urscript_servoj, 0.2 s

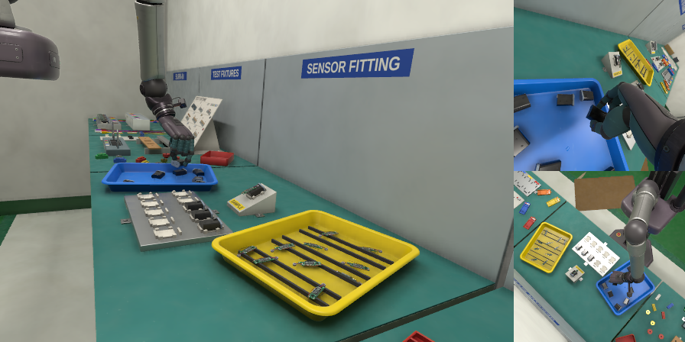R joints -24 66 16 100 102 -51 -22, 457 165 881, -4 2 -100, 54 -84 -4, 14, tips 15 27 124, 15 67 125, 7 45 62, -10 42 56, -22 42 51. Torso joints 864. Base. Camera 208 -797 1096, 46 86 -23, 89 -46 7
servoj([-0.4116, 1.1527, 0.2752, 1.7388, 1.7850, -0.8840, -0.3890])
rq_move(217)
set_thumb([0.015, 0.027, 0.124])
set_index([0.015, 0.067, 0.125])
set_middle([0.007, 0.045, 0.062])
set_ring([-0.010, 0.042, 0.056])
set_little([-0.022, 0.042, 0.051])
set_torso([0.864])
set_base([0.000, 0.000, 0.0000])

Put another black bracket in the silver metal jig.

servoj([-0.4168, 1.0987, 0.1551, 1.9310, 1.3206, -0.6964, -0.2709])
rq_move(255)
set_thumb([0.016, 0.037, 0.122])
set_index([0.017, 0.056, 0.123])
set_middle([0.007, 0.045, 0.063])
set_base([0.000, 0.000, -0.0002])
